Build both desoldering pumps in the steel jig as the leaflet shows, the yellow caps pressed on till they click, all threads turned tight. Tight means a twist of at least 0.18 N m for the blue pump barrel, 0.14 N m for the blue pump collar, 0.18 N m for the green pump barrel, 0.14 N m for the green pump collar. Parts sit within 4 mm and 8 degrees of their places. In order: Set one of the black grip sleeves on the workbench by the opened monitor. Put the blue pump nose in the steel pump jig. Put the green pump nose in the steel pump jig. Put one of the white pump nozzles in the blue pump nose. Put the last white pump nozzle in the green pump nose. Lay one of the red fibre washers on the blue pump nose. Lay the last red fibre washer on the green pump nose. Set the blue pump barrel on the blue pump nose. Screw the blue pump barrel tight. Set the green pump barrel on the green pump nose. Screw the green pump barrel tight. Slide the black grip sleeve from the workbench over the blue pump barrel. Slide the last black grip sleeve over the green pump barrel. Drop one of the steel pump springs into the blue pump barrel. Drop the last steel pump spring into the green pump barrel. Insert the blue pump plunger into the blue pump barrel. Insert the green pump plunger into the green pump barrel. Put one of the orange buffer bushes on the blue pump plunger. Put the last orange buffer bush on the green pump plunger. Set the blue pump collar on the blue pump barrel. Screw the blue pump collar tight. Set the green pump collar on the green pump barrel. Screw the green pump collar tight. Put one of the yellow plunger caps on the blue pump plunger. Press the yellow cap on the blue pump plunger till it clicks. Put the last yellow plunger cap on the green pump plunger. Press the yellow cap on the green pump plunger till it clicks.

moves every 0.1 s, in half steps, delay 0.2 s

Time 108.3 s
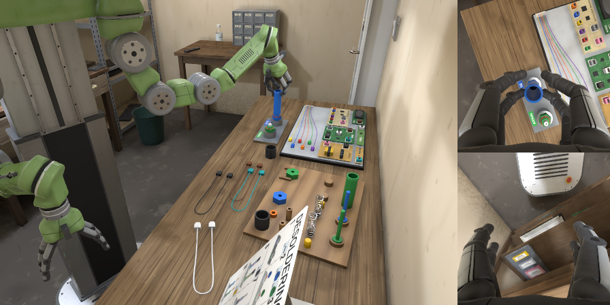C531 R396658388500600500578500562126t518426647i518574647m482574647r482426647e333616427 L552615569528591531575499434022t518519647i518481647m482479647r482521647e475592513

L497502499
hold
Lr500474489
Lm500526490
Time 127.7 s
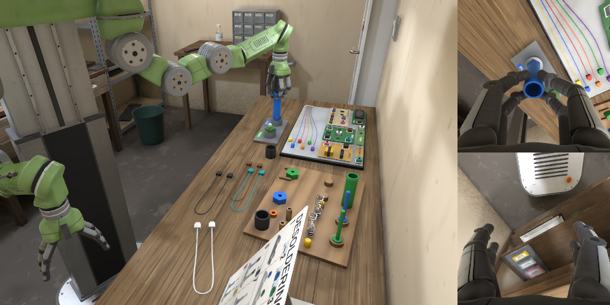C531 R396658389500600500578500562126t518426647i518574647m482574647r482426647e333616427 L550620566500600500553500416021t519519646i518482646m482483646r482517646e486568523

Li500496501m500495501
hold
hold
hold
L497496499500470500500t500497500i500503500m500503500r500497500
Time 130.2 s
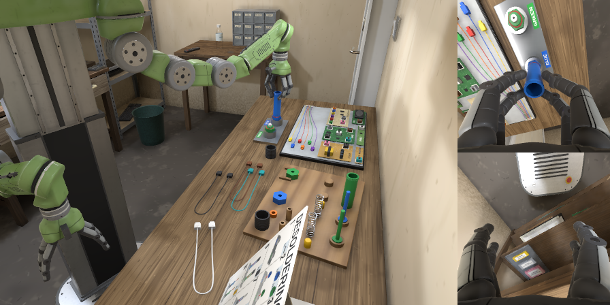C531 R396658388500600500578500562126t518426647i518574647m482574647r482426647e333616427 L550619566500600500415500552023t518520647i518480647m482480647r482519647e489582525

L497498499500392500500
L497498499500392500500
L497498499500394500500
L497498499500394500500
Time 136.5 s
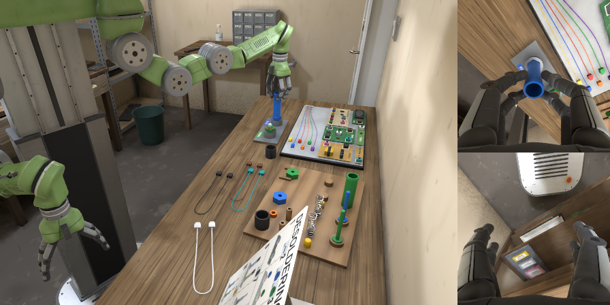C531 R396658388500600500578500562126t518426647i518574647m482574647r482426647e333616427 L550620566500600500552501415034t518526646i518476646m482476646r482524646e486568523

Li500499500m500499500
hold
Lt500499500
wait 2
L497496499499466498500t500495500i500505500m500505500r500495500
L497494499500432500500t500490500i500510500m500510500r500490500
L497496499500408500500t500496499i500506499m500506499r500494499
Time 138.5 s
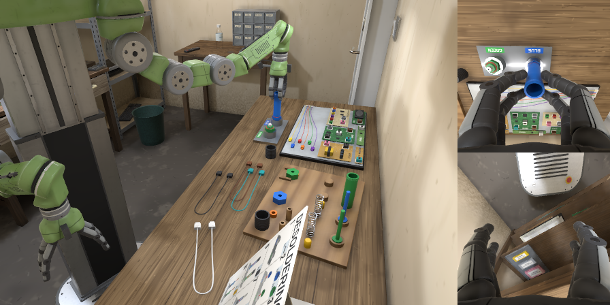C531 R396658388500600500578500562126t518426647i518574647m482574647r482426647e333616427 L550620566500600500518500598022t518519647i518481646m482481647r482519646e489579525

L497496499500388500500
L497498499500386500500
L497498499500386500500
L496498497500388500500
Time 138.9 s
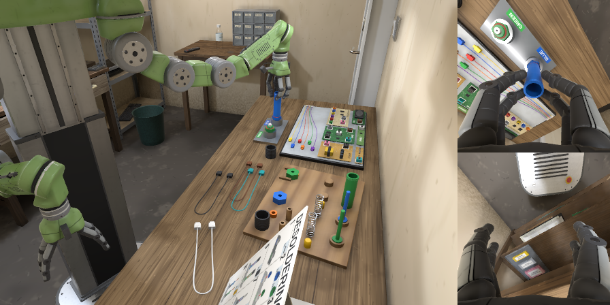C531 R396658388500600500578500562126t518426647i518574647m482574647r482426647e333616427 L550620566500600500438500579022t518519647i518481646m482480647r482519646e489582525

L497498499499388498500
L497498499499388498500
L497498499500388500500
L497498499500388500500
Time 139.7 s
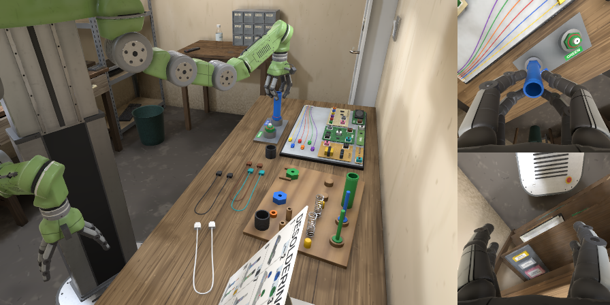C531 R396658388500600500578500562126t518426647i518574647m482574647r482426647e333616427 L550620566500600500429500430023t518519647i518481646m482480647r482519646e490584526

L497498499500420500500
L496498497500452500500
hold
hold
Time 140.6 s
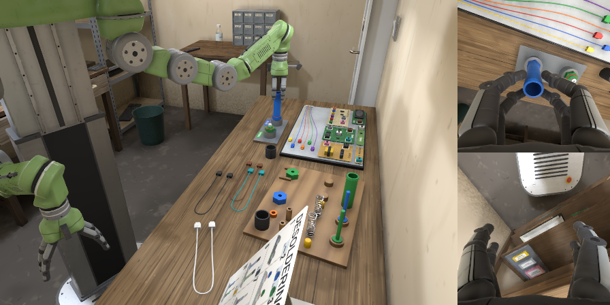C531 R396658388500600500578500562126t518426647i518574647m482574647r482426647e333616427 L550620566500600500490500401019t518517647i518482646m482482647r482518646e490584526

Lt500495500i500504500m500505500r500495500
Li500504500
Lt500499499i500501500m500502499r500499500
Lt500492496i500511495m500513494r500489495
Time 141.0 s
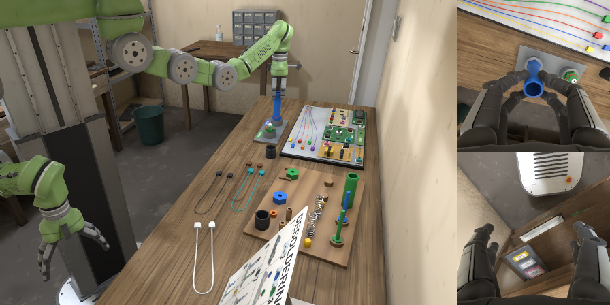C531 R396658388500600500578500562126t518426647i518574647m482574647r482426647e333616427 L550620566500600500490500401011t518513647i518485647m482486647r482513647e490584526

Lt500485493i500521490m500522489r500480490
Lt500483492i500523489m500524488r500478489
L497496499502504499500t500486494i500518492m500517492r500485493
L496498497502532499500m500513494
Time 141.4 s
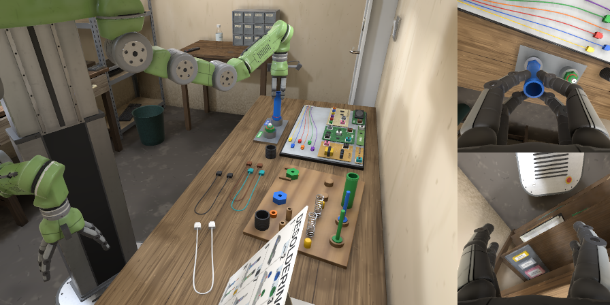C531 R396658389500600500578500562126t518426647i518574647m482574647r482426647e333616427 L550620566500600500490500401007t519511646i518488645m482492645r482507644e490584526

L496500497500564500500r500488494
L497500499500590500500t499486493i500520490m500514493r500487493
L496500500500604500500t499484492i500522489m500516492r500484492
L497498499500610500500t498483491i500525487m500518491r500482491
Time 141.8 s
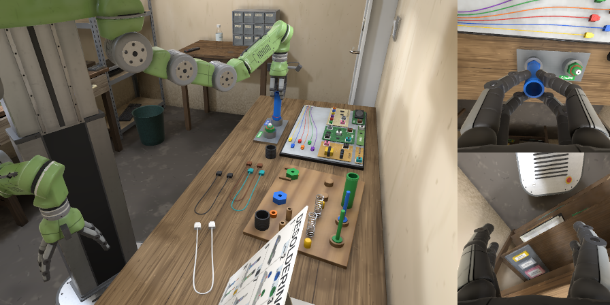C531 R396658388500600500578500562126t518426647i518574647m482574647r482426647e333616427 L550620566501600500442500419006t520510646i518488645m482493644r482507644e490584526

L497498499500612500500t498482491i500526486m500519490r500481490
L496498497500612500500t499483491i500525487m500521488r500479488
L496498497500612500500
L496498497500612500500i500524487
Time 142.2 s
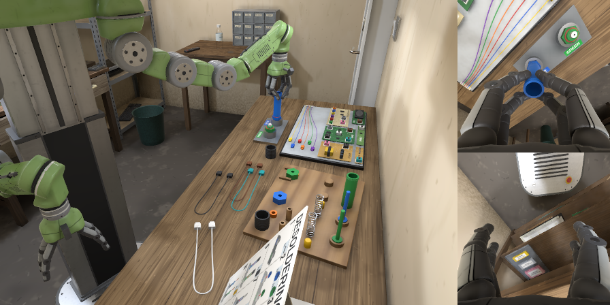C531 R396658389500600500578500562126t518426647i518574647m482574647r482426647e333616427 L550620566501600500402500478005t520509645i518488645m482494644r482507644e489584526

L497498499500612500500t498484492m500519489r500480489
L497498499500612500500
L497498499500614500500e501496497
L497498499500612500500
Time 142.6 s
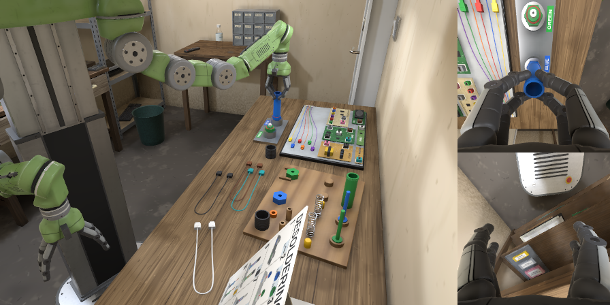C531 R396658388500600500578500562126t518426647i518574647m482574647r482426647e333616427 L550620566500600499425501566005t520509645i518488645m482494644r482507644e489582525

L496498497500610500500
L496498497500598500500
L497500499500588500500
L497500499500590500500
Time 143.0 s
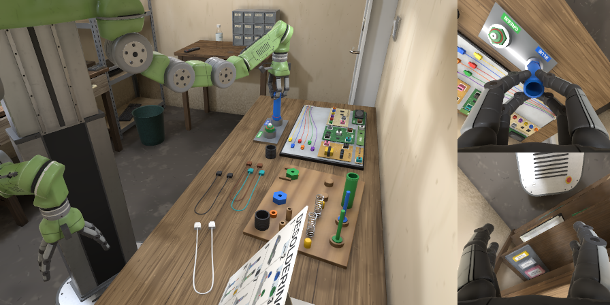C531 R396658389500600500578500562126t518426647i518574647m482574647r482426647e333616427 L550620566500600499484501599005t520509645i518488645m482494644r482507644e489581525

L496502497500598500500
L497504499502602499500
L497506499500602500500
L497508499500602500500
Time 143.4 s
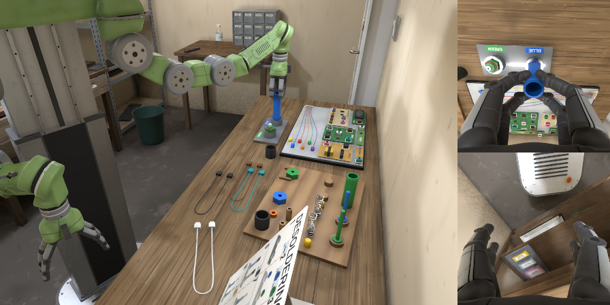C531 R396658388500600500578500562126t518426647i518574647m482574647r482426647e333616427 L550620566500600500560500580005t520509645i518488645m482494644r482507644e488579525

L497510499500596500500e496500497
L497510499500560500500e498504497
L497510499500522500500e499506498
Le499506498
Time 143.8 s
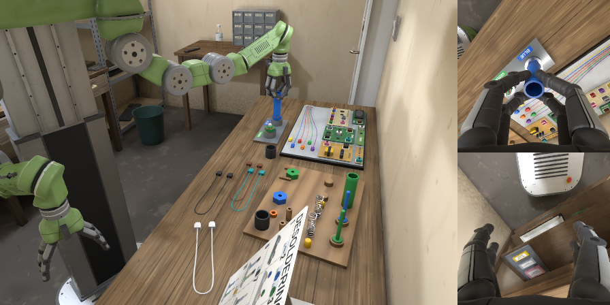C531 R396658388500600500578500562126t518426647i518574647m482574647r482426647e333616427 L550620566500600500593500538004t520508645i518488645m482495644r482507644e488577524

hold
L497508499498506501500
L497508499498534501500
L497508499500564500500
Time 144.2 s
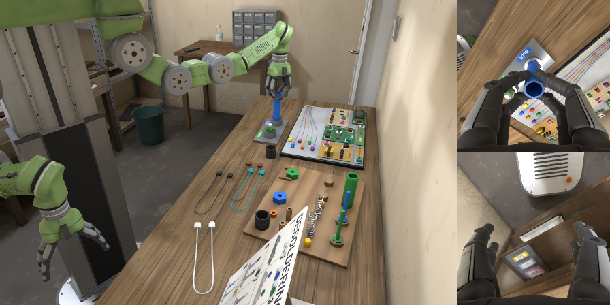C531 R396658388500600500578500562126t518426647i518574647m482574647r482426647e333616427 L550620566500600500594500534004t520508645i518488645m482495643r482507644e488577524

L497508499500578500500
L497508499501576502500t497488494i500523489m500517491r500481490
L497506499500548500500i500522489m500514492r500482490
L497506499498520501500t497492496i500521490m500512494r500482491
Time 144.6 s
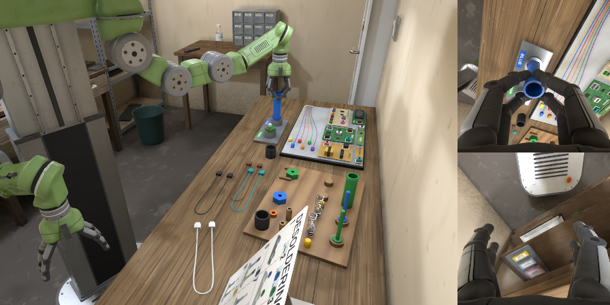C531 R396658388500600500578500562126t518426647i518574647m482574647r482426647e333616427 L550621566500600501599500484000t522504643i518488645m482498642r482508644e487575524

Lt497494496i500519491m500509495r500483492
Lt496496498i500517493m500507497r500484493
Lt497496498i500516493m500506497r500485493
Lt497503500i500508496m500497500r500493496
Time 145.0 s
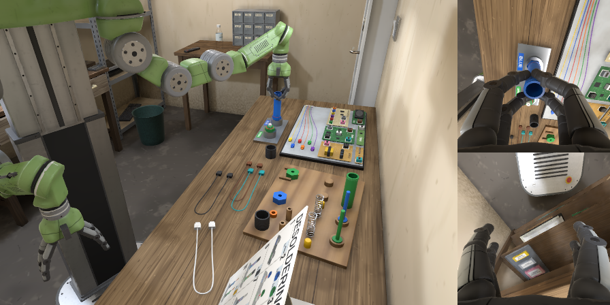C531 R396658388500600500578500562126t518426647i518574647m482574647r482426647e333616427 L550621566500600500597500476000t522504643i518488645m482499642r482510645e487574524

L498504501500500500500t497516503i500493500m500482504r500509500
Lt497526504i500483502m500471505r500520502
Lt497528504i500481502m500467506r500520502
L497502499t498521501i500484501m500471503
Lt499506500i500493500m500490500
Li500499500m500499500
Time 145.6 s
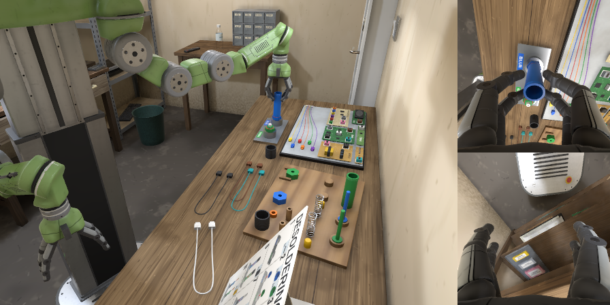C531 R396658389500600500578500562126t518426647i518574647m482574647r482426647e333616427 L550622566500600500597500476042t519529647i518472647m482473647r482527647e487575524

Lt500497500
hold
Lt500499500
hold
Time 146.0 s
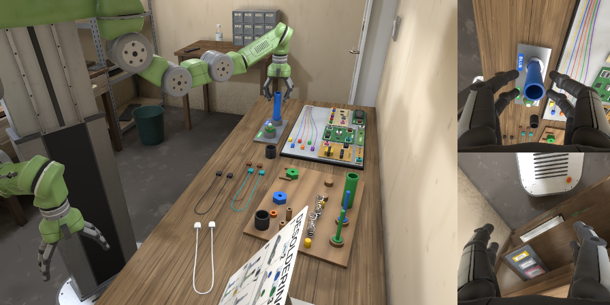C531 R396658388500600500578500562126t518426647i518574647m482574647r482426647e333616427 L550622566500600500597500476047t518531646i518469647m482468647r482531647e487575524

hold
L497496499500470500500t500495500i500506500m500506500r500494500
L497494499500442500500t500489500i500511500m500511500r500489500
L497492499500430500500t500497499i500505499m500505499r500495499
L497494499500430500500t500491497i500514496m500514496r500486496
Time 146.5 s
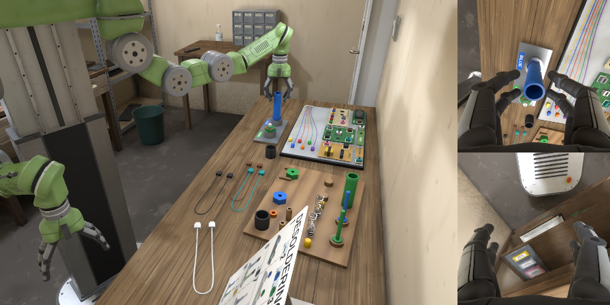C531 R396658388500600500578500562126t518426647i518574647m482574647r482426647e333616427 L550621566500600500600500497037t518526647i518473647m482473647r482526647e487576524

L497492499502430499500t500497500i500503500m500503500r500497500
L497492499500436500500t500498501i500502501m500503501r500498501
L499494498500460500500t500499502
Lt500494498i500510497m500510497r500490497
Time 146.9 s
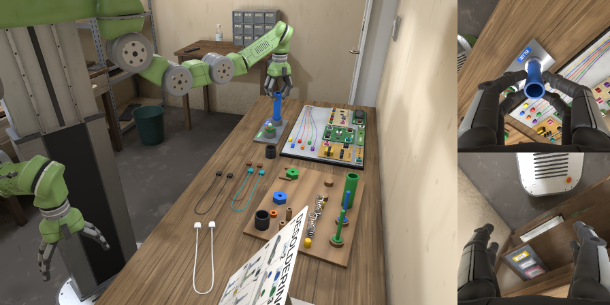C531 R396658388500600500578500562126t518426647i518574647m482574647r482426647e333616427 L550620566500600500589500546024t518521646i518480646m482480646r482519646e488577524

L497500499500498500500t500499500i500501500m500501500r500500501
Li500499501m500498501r500502501
L497498499t500500502i500499502m500499502r500501502
Lt500497501i500503501m500503501r500496501
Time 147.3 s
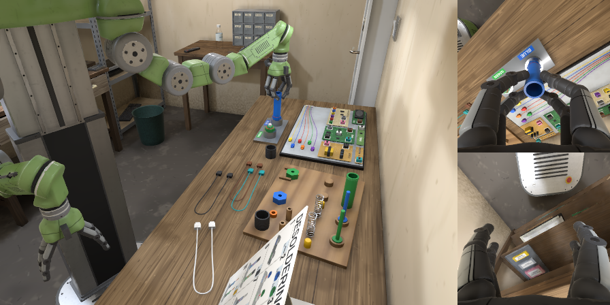C531 R396658388500600500578500562126t518426647i518574647m482574647r482426647e333616427 L550620566500600500585500552020t518519646i518483646m482483646r482518646e488577524

Lt500495500i500505500m500505500r500495500
Lt500494500i500505500m500506500r500494500
Lt500495500i500505500m500506500r500494500
Lt500499500i500502500m500502500r500498500
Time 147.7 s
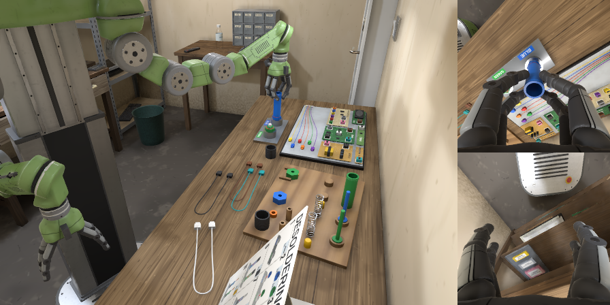C531 R396658388500600500578500562126t518426647i518574647m482574647r482426647e333616427 L550620566500600500586500552012t518515647i518486647m482486647r482514647e488577524

Lt500490495i500515493m500515493r500484493
Lt500480489i500528484m500528483r500471483
L497498499500506500500t500477487i500533479m500533479r500467478
L497498499500532500500t499478487i500533479m500532479r500467478
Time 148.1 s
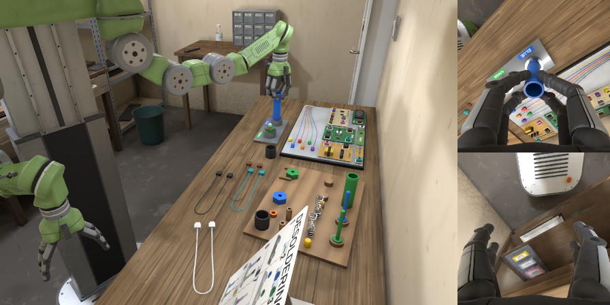C531 R396658389500600500578500562126t518426647i518574647m482574647r482426647e333616427 L550620566500600500586500552004t519510645i518490645m482491645r482510646e488577524

L497500499500562500500t499478487i500534477m500533478r500465476
L497502499500576500500i500535477
L497502499502578499500m500526481r500468478
L497504499502578499500t496484490i500533479m500522484r500469480
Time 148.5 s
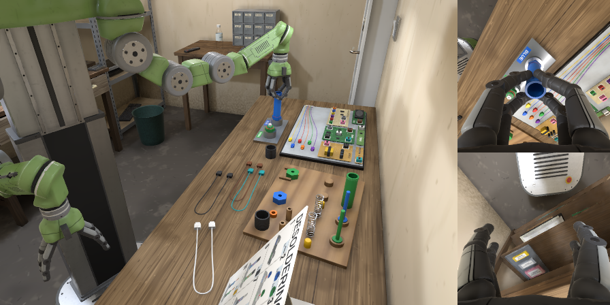C531 R396658388500600500578500562126t518426647i518574647m482574647r482426647e333616427 L550621566499600500599501517000t522504643i518490645m482500642r482507644e488576524

L498504501500574500500t496486492i500533480m500522485r500468481
L498504501500548500500t496490494i500531482m500518488r500470483
Lt496492496i500529485m500515491r500472485
Lt496495497i500526487m500512493r500474487
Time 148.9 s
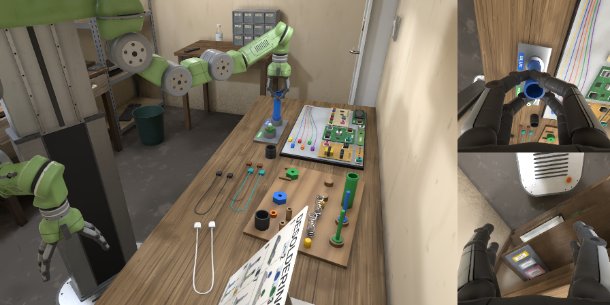C531 R396658388500600500578500562126t518426647i518574647m482574647r482426647e333616427 L549621566499600500595501469000t522499641i518490645m482502641r482510646e487574524

Lt496497499i500523490m500508496r500477489
Lt497499499i500520491m500506496r500479490
Lt497505501i500511495m500497500r500488494
Lt497519504i500493500m500480505r500506499
Lt497529505i500481501m500468506r500518500
Lt496532505i500479501m500464506r500519500
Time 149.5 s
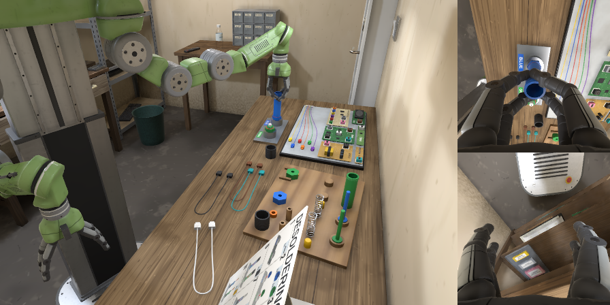C531 R396658388500600500578500562126t518426647i518574647m482574647r482426647e333616427 L550621566499600500595501469000t523502641i518488645m482502640r482513646e487574524

Lt497527503i500481501m500463505
Lt498508500i500492500m500485501
Lt499500500i500499500m500498500r500502500
Lm500504500
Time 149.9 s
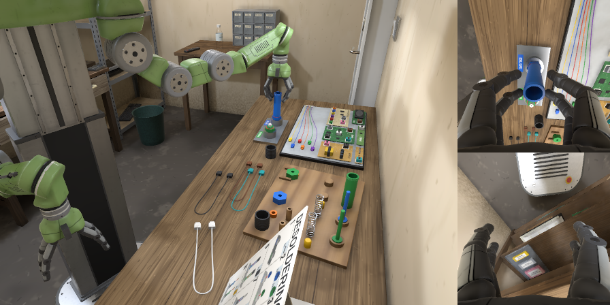C531 R396658389500600500578500562126t518426647i518574647m482574647r482426647e333616427 L550622566499600500595501468051t519534646i518467647m482466647r482530646e487574524

Lt500498500
hold
Lt500499500
hold
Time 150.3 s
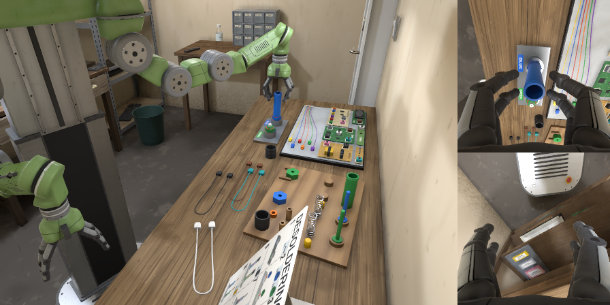C531 R396658389500600500578500562126t518426647i518574647m482574647r482426647e333616427 L550622566499600500595501468047t518532646i518468647m482468647r482531646e487574524

hold
L497474499t500498500i500504500m500504500r500497500
L498448497500502500500t500490498i500515497m500515497r500485497
L500430491502502499500t500498499i500504499m500504499r500496499
L501428481502504499500t500501500i500498500m500498500r500502500
L508444457503512498500t500504501
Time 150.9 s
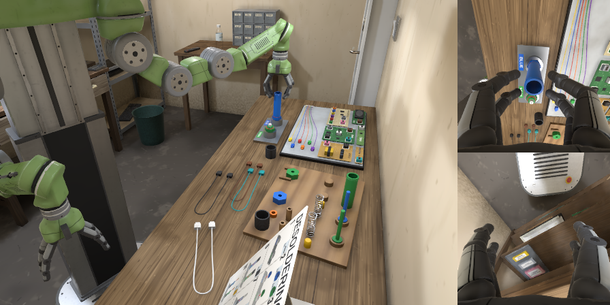C531 R396658389500600500578500562126t518426647i518574647m482574647r482426647e333616427 L550615566500600500594501467034t518526646i518476646m482476646r482524645e487569523

L516468429505520497500t500502501i500496501m500496501r500504501
L520490409505524497500r500502501
L524500395506528494500
L525504390505530493500
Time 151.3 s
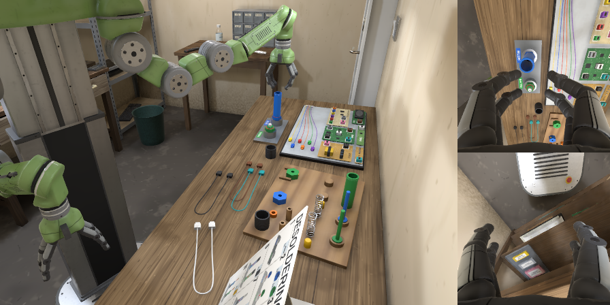C531 R396658389500600500578500562126t518426647i518574647m482574647r482426647e333616427 L553605555502600504591500458042t518529646i518471646m482471646r482529646e487567515

L525506390505530493500
L524506391505530493500
L525506392504530491500
L525506392504530491500
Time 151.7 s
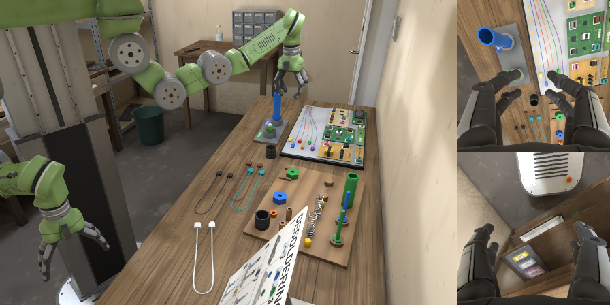C531 R396658388500600500578500562126t518426647i518574647m482574647r482426647e333616427 L559607528509599508577498436042t518529646i518471646m482471646r482529647e485574502

L524506391504528491500
L524506391504528491500
L525506392504530491500
L525506392504530491500
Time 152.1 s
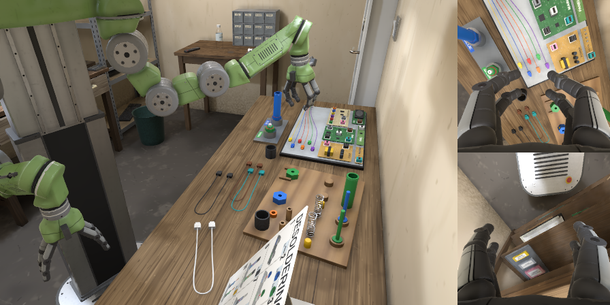C531 R396658388500600500578500562126t518426647i518574647m482574647r482426647e333616427 L565608508517598508563496423042t518529646i518471647m482471646r482529647e485579490

L525506392504530491500
L525506392504530491500
L522506392504530491500
L522506392504530491500
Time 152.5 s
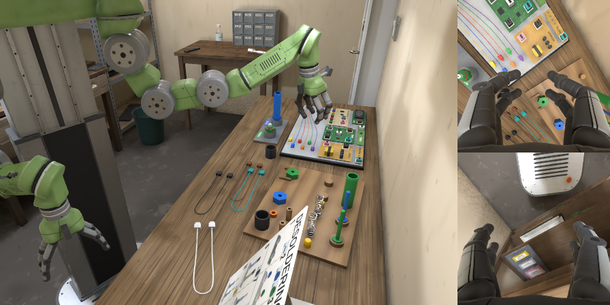C531 R396658388500600500578500562126t518426647i518574647m482574647r482426647e333616427 L571610484525597508544496410042t518529646i518471647m482471646r482529647e486582480

L525504392504528491500
L525504392504528491500
L525504392504530491500
L523504393503530489500
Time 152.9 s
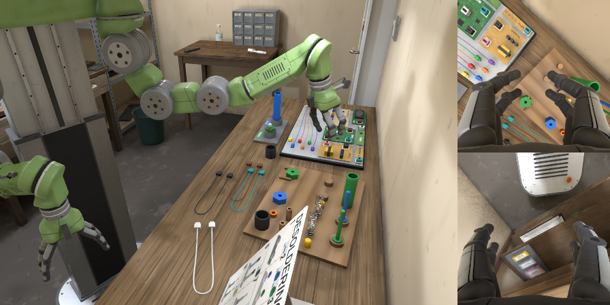C531 R396658388500600500578500562126t518426647i518574647m482574647r482426647e333616427 L578612457532594505521498402042t518529646i518471647m482471646r482529647e488583469

L524504395503530489500
L522504401503528489500
L520504413501524490500
L513508440499518494500
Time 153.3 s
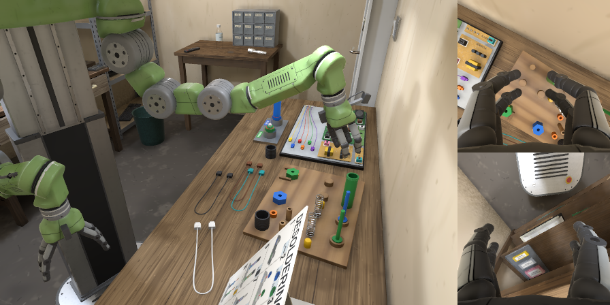C531 R396658388500600500578500562126t518426647i518574647m482574647r482426647e333616427 L583613437538592500501500400042t518529646i518471647m482471646r482529647e490581459

L505512468497510495500
L501510490498504497500
L499502498
hold
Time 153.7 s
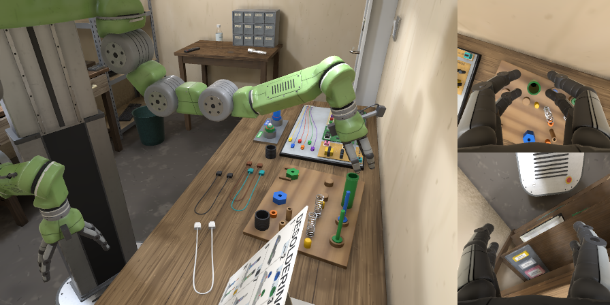C531 R396658388500600500578500562126t518426647i518574647m482574647r482426647e333616427 L586616425542591496490500401042t518529646i518471647m482471646r482529647e491581456

hold
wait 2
L497498504
hold
hold
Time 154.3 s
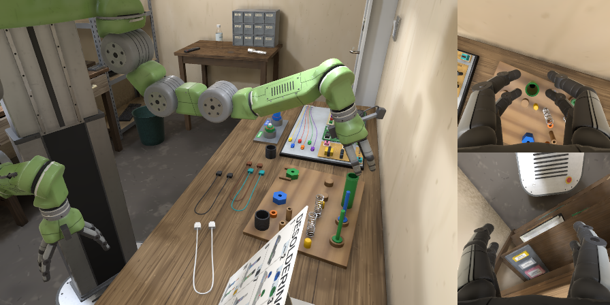C531 R396658388500600500578500562126t518426647i518574647m482574647r482426647e333616427 L586616425542591496490500401042t518529646i518471647m482471646r482529647e491581456

hold
L498514501
L499532503
L497544504
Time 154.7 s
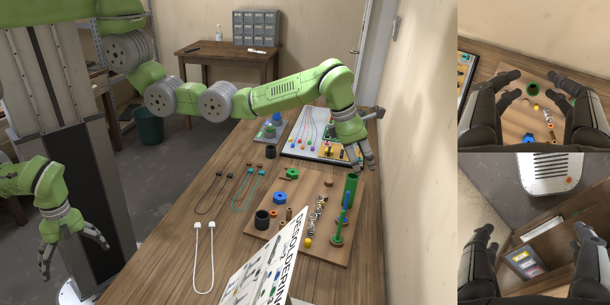C531 R396658388500600500578500562126t518426647i518574647m482574647r482426647e333616427 L586617426542591496490500401042t518529646i518471647m482471646r482529647e491582456

L498540501
L497532502
L496518500
L497508499
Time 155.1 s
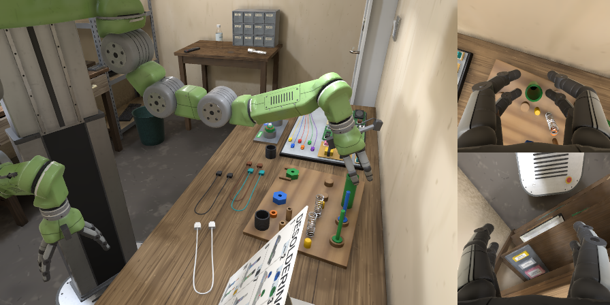C531 R396658388500600500578500562126t518426647i518574647m482574647r482426647e333616427 L586626426542591496490500401042t518529646i518471647m482471646r482529647e490586456

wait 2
L497496502
hold
Lt500498500i500503500m500503500r500497500
Lt500492500i500508500m500508500r500491500
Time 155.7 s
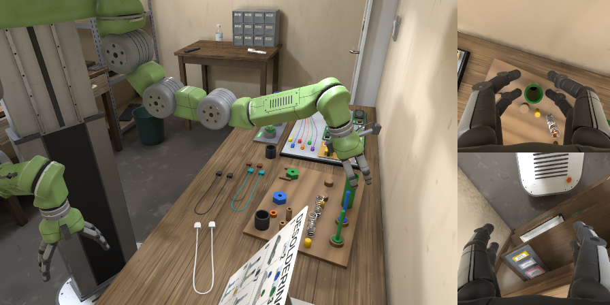C531 R396658388500600500578500562126t518426647i518574647m482574647r482426647e333616427 L586627426542591496490500401042t518529646i518471647m482471646r482529647e490587457

Lt500499500i500502500m500502500r500498500
Lt500493499i500510498m500510498r500490498
Lt500497500i500503500m500503500r500496500
Lt500496500i500504500m500504500r500495500
